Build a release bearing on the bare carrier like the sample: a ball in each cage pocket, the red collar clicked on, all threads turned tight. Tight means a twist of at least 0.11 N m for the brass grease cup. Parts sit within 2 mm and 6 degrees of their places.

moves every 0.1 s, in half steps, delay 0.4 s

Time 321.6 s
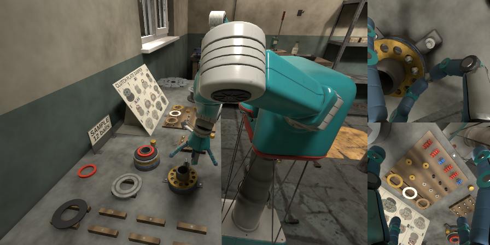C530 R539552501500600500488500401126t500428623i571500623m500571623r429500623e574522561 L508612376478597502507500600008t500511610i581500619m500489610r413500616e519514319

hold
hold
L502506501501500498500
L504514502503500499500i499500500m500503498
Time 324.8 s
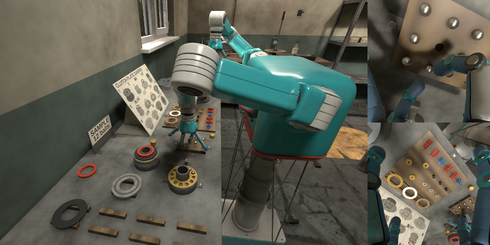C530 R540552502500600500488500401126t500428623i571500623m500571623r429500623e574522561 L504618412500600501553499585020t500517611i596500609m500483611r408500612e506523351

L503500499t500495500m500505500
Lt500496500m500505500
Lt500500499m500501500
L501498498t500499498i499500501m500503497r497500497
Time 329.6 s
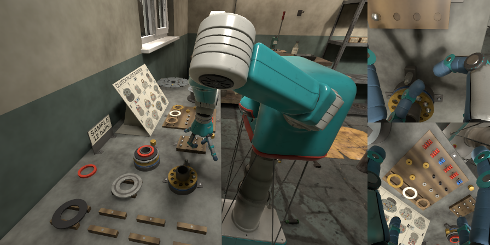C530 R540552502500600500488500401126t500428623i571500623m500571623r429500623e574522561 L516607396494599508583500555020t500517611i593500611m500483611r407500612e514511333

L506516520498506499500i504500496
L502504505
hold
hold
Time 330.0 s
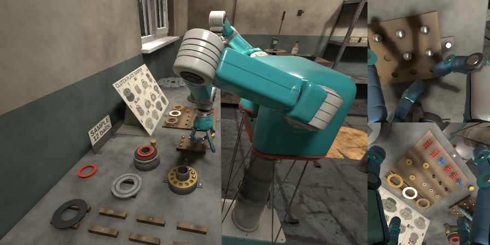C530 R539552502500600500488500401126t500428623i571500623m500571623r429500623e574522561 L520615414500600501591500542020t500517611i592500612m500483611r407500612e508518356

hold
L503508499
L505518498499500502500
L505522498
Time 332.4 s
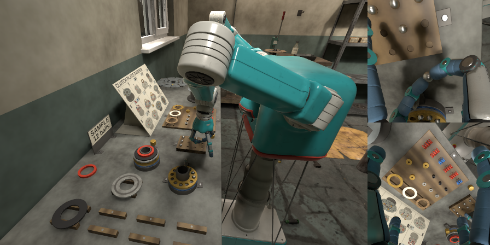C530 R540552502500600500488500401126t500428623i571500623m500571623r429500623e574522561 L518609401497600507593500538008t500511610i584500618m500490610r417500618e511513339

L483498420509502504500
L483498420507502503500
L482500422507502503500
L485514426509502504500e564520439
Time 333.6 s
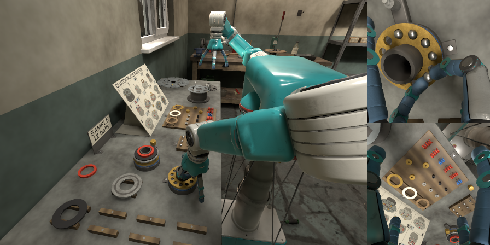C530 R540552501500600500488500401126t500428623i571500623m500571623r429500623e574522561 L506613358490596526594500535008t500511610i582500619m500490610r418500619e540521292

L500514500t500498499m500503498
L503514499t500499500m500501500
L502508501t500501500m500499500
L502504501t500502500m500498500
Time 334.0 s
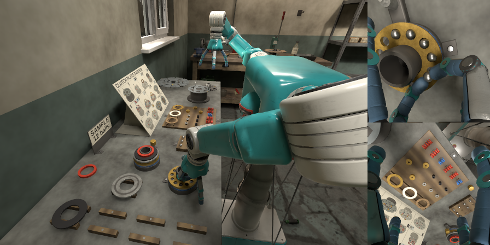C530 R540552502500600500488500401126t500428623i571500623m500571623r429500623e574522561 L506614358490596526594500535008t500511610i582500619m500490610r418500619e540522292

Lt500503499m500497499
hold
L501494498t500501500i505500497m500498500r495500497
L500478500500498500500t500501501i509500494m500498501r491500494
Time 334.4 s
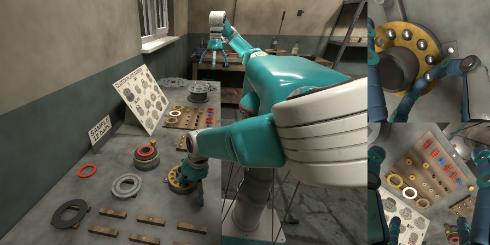C530 R540552501500600500488500401126t500428623i571500623m500571623r429500623e574522561 L506617358490596526594500535009t500511611i582500619m500489611r418500619e538523292

L501460503498492499500i510500492r491500493
L502440514496476498500i508500493r492500494
L501430533493460497500t500502500i506500495m500498500r493500494
L501450562492452494500
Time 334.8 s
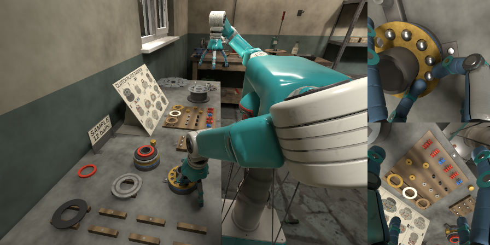C530 R540552501500600500488500401126t500428623i571500623m500571623r429500623e574522561 L506617358490596526594500535015t500514610i583500618m500486610r417500619e538523292

L501478588492450494500i505500496r497500497
L498494600492448492500
L499496602492446492500e411478618
L500496600494446493500e426482623
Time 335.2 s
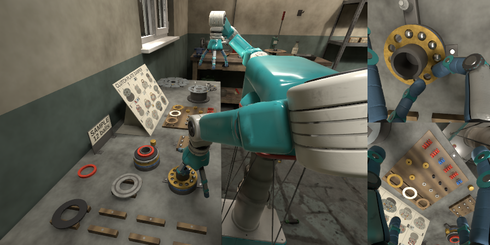C530 R540552501500600500488500401126t500428623i571500623m500571623r429500623e574522561 L506606362487597521586500551017t500515611i591500613m500485611r407500611e540519293

L500498598495446491500e442490621
L500504598498446490500e454500615
L498510598497448492500
L499522596498448490500
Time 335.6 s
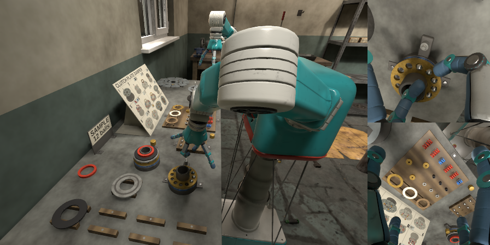C530 R539552501500600500488500401126t500428623i571500623m500571623r429500623e574522561 L506604382487599510561500579020t500517611i595500609m500484611r404500609e522513315

L502534590500448491500
L500540585501450492500
L498538578501454492500
L500534559501464494500
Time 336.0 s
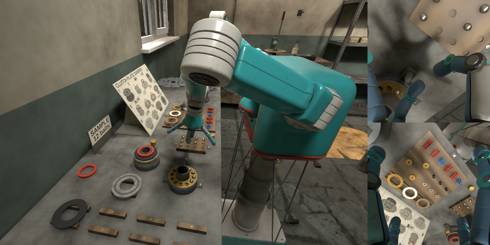C530 R539552502500600500488500401126t500428623i571500623m500571623r429500623e574522561 L506605403491600502525500597020t500517611i596500609m500484611r404500608e511513341

L501526538502476496500
L501514518503488499500
hold
hold
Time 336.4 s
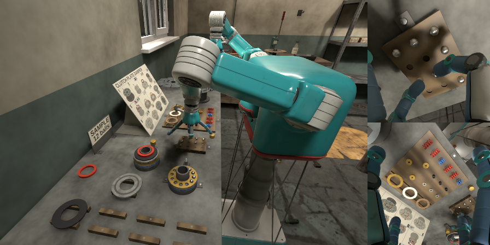C530 R539552502500600500488500401126t500428623i571500623m500571623r429500623e574522561 L507613422498600499488500599020t500517611i596500609m500484611r404500608e507521360

hold
hold
L503506499e501500507
L503516497
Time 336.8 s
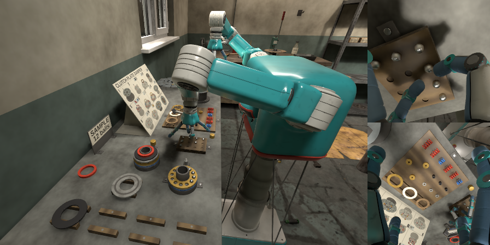C530 R540552501500600500488500401126t500428623i571500623m500571623r429500623e574522561 L507617427500600500477500597020t500517611i596500609m500484611r404500608e506525365

L504522500498500499500
L503520499t500496500m500504500
L501514498t500495500
Lm500505500
L502500501t500496500m500505500
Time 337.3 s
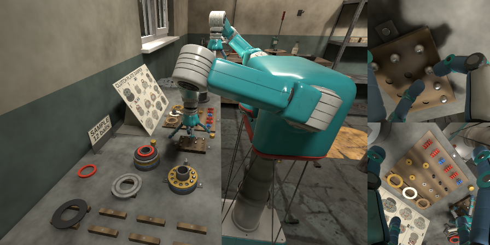C530 R540552502500600500488500401126t500428623i571500623m500571623r429500623e574522561 L507619427500600500477500597020t500517611i596500609m500484611r404500608e506526366

Lt500498501
L503500499t500501500m500501500
Lt500499499i499500500m500503498r501500501
L503496499t500498498i496500503m500505497r503500503
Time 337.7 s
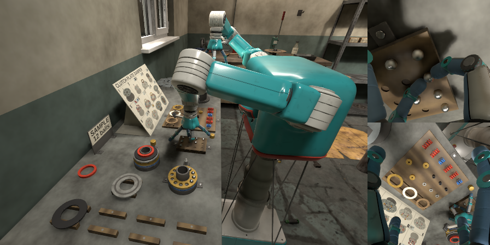C530 R540552502500600500488500401126t500428623i571500623m500571623r429500623e574522561 L507622427500600500477500597012t500512611i596500609m500487611r404500608e506528367

L503488499t500497498i495500504r505500504
L501474494i496500503r505500504
L501462483500496500500i498500502r505500504
L502456461502484496500r505500504
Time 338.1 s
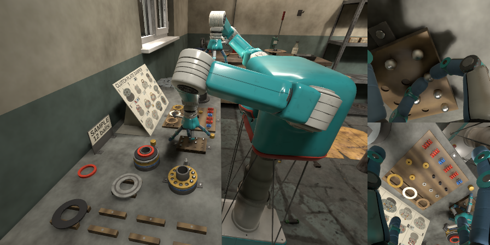C530 R540552502500600500488500401126t500428623i571500623m500571623r429500623e574522561 L507623427500600500477500597009t500512610i595500609m500489611r404500609e506528367

L503456443502472495500r506500504
L505458430503468493500
L504460427503468493500i499500500r506500504
L504460425503468493500r506500503e521468417
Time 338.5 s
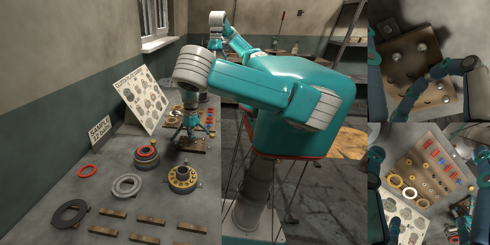C530 R539552502500600500488500401126t500428623i571500623m500571623r429500623e574522561 L507619426500600499477501597008t500511610i587500616m500490610r409500612e506525365

L503462425503468493500i498500501r506500503
L504464425503466493500i495500503
L505468424502466495500
L503474423504468495500
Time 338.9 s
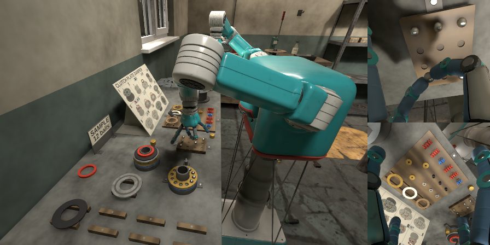C530 R539552502500600500488500401126t500428623i571500623m500571623r429500623e574522561 L508609411505600503455500589008t500511610i587500616m500490610r415500617e508518348

L502482420507468494500
L503492418507468494500i498500501
L506498417504468495500e554504421
L505498419504468495500e559506425
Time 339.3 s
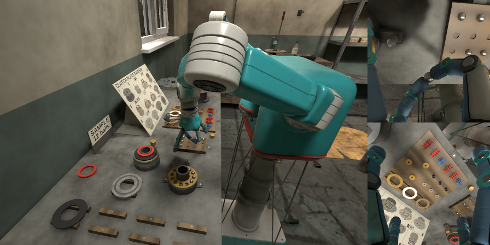C530 R539552501500600500488500401126t500428623i571500623m500571623r429500623e574522561 L508602395509599507434500575008t500511610i583500618m500490610r421500620e514513329

L503498418506468496500e565512426
L501506419506468496500
L494516425506468496500
L483536444505468498500
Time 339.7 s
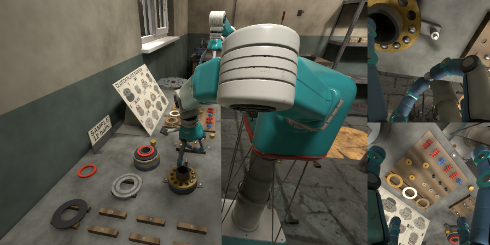C530 R539552501500600500488500401126t500428623i571500623m500571623r429500623e574522561 L508600377510599514418500557008t500511610i581500620m500490610r421500620e525513310

L476554465505468498500
L478554481504474500500
L484542491504484500500
L493522497502492501500
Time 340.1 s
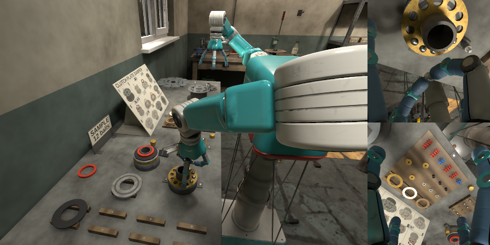C530 R540552501500600500488500401126t500428623i571500623m500571623r429500623e574522561 L507602360508597522407500536008t500511610i580500620m500490610r421500620e538517295

hold
hold
hold
L502506501
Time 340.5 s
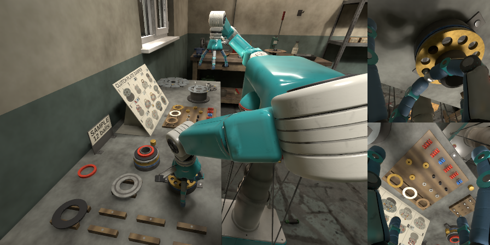C530 R539552501500600500488500401126t500428623i571500623m500571623r429500623e574522561 L502613355505596527402500518008t500511610i580500620m500490610r421500620e538522293

L502514501t500498499i499500500m500503498
L502514501t500499500m500501500
L500510500t500501500i501500500m500499500
L501504498t500502500i501500500m500498500
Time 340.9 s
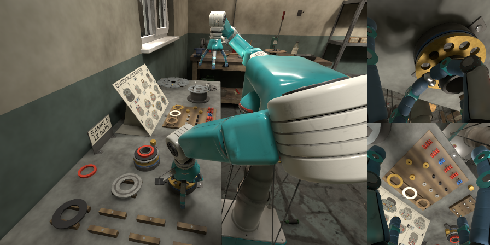C530 R540552501500600500488500401126t500428623i571500623m500571623r429500623e574522561 L502614355504596527401500516008t500511610i580500620m500490610r421500620e537523293

Lt500503499m500497499
hold
L502494501t500501500i507500495m500498500r492500496
L502478501500502500500t500501501i510500493m500498501r487500492
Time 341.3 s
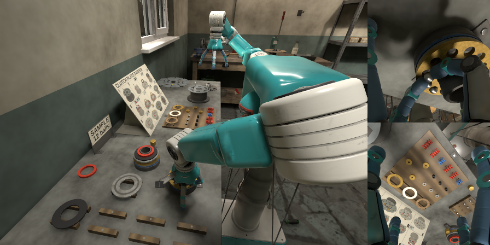C530 R540552501500600500488500401126t500428623i571500623m500571623r429500623e574522561 L502617355504596527401500517010t500512611i580500620m500489611r421500620e536524294

L501458503500504500500i511500493r487500492
L505438519496510500500i509500494r490500493e505470509
L507430543490516502500t500502500i507500495m500498500r494500495
L512452573489518504500
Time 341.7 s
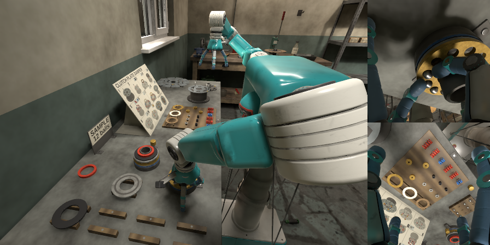C530 R540552501500600500488500401126t500428623i571500623m500571623r429500623e574522561 L502617355505596527401500517015t500515610i583500618m500486610r417500618e536524294

L515480594490518502500t500501500i502500498
L518494604488520501500r497500497e424474593
L519498607489520504500i502500498r497500497e427474606
L519500607489520504500r498500498e436480611
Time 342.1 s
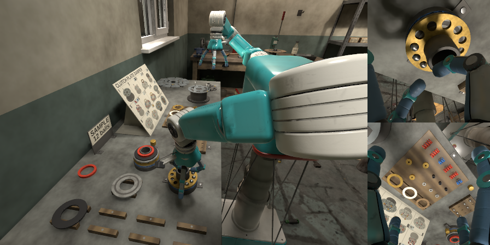C530 R540552501500600500488500401126t500428623i571500623m500571623r429500623e574522561 L503606360505597523403500523017t500515611i594500611m500485611r405500610e537518295

L519504605489520504500i503500497e443488615
L519518600491520505500e451498621
L516530597490520507500r498500498
L516540592490518507500i503500497
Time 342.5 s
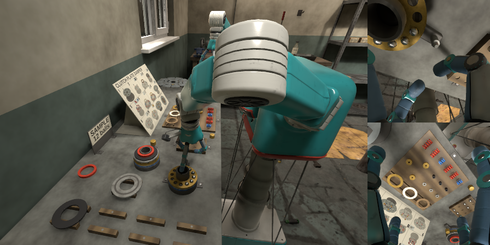C530 R539552502500600500488500401126t500428623i571500623m500571623r429500623e574522561 L507604384505599513408500539020t500517611i594500611m500484611r406500611e522513314

L518544584493518506500r498500498
L514538563496514505500r498500498
L508530541497510503500r498500498
L505516519r498500498
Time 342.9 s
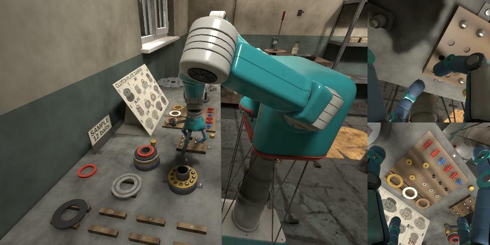C530 R540552502500600500488500401126t500428623i571500623m500571623r429500623e574522561 L511609405503600504415500552020t500517611i594500610m500484611r408500612e512512341

hold
hold
Lr496500497
hold
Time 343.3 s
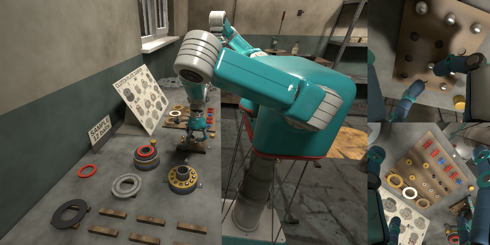C530 R540552502500600500488500401126t500428623i571500623m500571623r429500623e574522561 L514617418501600500420501560020t500517611i594500610m500484611r409500613e508518360

hold
L500508500499500502500r497500497
L500518500r497500497
L500522500r497500497
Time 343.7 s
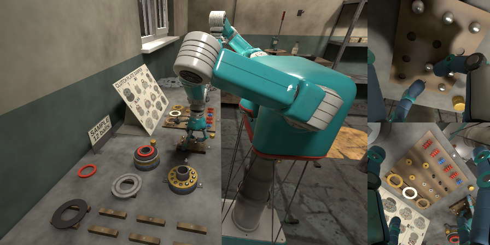C530 R540552502500600500488500401126t500428623i571500623m500571623r429500623e574522561 L514617418500600500420500560020t500517611i594500610m500484611r409500613e508518361

L500518500t500496500i502500498m500504500
L500512500t500495500
L500506500m500505500
Lt500496500m500505500r497500497
